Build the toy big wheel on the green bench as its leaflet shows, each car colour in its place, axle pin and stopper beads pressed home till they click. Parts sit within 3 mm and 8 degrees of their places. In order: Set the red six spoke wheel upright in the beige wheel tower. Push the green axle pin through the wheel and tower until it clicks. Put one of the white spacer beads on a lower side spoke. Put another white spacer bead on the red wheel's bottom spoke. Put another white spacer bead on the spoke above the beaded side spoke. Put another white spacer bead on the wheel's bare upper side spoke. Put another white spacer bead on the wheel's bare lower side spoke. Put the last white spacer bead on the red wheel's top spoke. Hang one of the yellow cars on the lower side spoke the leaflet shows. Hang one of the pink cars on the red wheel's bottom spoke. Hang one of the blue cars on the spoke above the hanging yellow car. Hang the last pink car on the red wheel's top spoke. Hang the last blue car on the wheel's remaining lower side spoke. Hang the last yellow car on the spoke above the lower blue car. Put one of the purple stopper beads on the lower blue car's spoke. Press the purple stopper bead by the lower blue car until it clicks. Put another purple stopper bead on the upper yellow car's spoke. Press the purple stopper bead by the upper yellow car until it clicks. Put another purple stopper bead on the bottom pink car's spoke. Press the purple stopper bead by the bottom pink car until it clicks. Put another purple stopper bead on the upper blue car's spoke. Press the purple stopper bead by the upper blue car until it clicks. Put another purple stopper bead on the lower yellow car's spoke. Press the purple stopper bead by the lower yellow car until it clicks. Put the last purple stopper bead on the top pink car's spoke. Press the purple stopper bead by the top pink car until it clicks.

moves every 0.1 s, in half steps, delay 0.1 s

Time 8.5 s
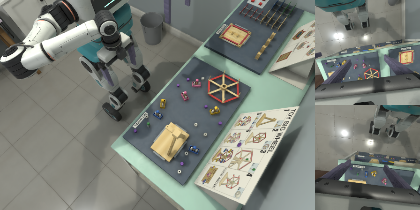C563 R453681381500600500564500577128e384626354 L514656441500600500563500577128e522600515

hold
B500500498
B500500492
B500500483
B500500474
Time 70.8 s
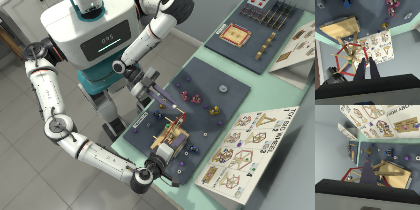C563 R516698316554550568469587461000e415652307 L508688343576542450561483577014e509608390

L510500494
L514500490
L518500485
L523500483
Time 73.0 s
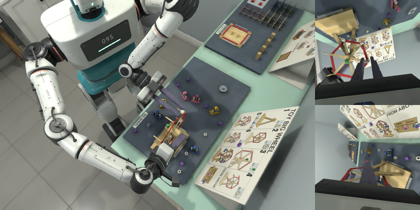C563 R516698316554550568469587461000e415652307 L513688339576542450561483577023e513607392

L447490542490496510509e476488495
L471454521479490527500e501450538
L502422494466486547500e555438586
L531422473460480559500e595466605
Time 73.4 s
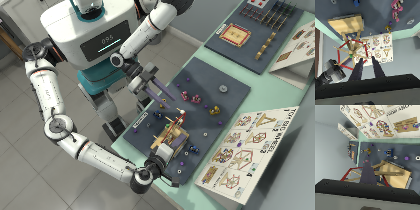C563 R516698316554550568469587461000e415653307 L505681344571547447559502581032e510603394

L549444458460478561500e611514596
L559480454462476561500e607550579
L561512458464472563500e592564567
L559534468466470563500e576568560
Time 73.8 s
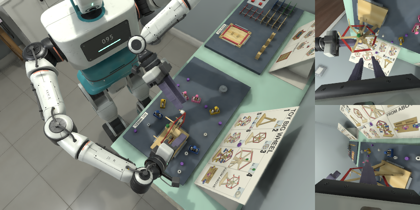C563 R516698316554550568469587461000e415653307 L516672336555561443531549582032e533604415

L553546478470470563500e566572560
L552552484474468565500e556572560
L552552486476466565500e546568559
L548554490480464565500
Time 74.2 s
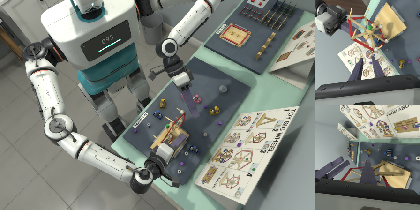C563 R516698316554550568469587461000e415653306 L528682331537571440480569570032e547619428

L546558492484462567500
L542564493488462566500
L540570493492460564500
L534580495496458564500
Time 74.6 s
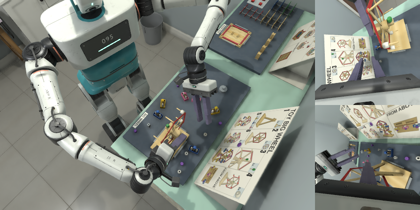C563 R516698316554550568469587461000e415652307 L538696329516578440430552549032e554633438

L528590497500460564500e506550512
L520598497502462558500e502546498
L512598500504466548500
L504576500503478532500
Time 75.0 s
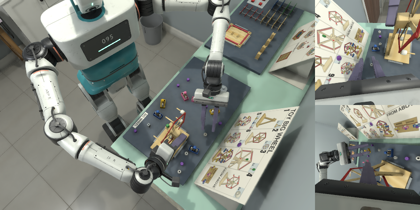C563 R516698316554550568469587461000e415652307 L544717328497582443403512522032e555644440

L500546500503488516500
L498522500502496506500
L500506500
hold
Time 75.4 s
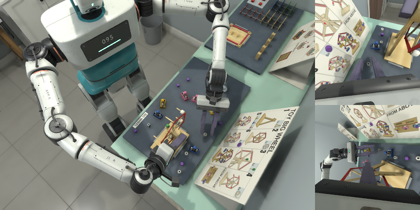C563 R516698316554550568469587461000e415653306 L544726328492582444401500514032e555651439

hold
hold
L500518500
L502534500
L500542502
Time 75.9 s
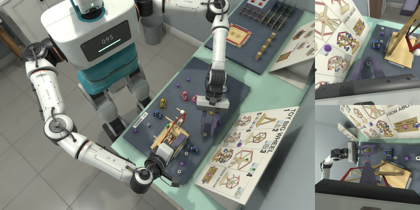C563 R516698316554550568469587461000e415653306 L544728328492582444401500514032e555651438

L500538500
L500528500
L500516500
L500508500
